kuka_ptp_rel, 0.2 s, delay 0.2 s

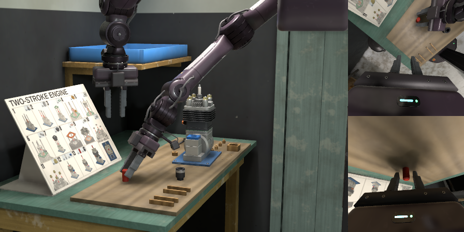R joints 52 -5 -108 38 -16 -11 -97, 560 113 41, 42 39 -82, -69 73 0, 36. L joints 97 44 -121 89 -59 6 -97, 523 254 245, 4 -6 -100, -79 -61 0, 26. Torso joints 918. Base. Camera -92 1473 475, 34 -92 -17, -94 -35 0

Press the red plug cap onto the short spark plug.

R: PTP_REL {A1 -0.07, A2 -0.46, A3 0.01, A4 -0.79, A5 -0.08, A6 0.32, A7 -0.07}
L: PTP_REL {A1 -0.01, A2 0.02, A3 -0.01, A4 -0.03, A5 0.02, A6 0.03, A7 -0.05}
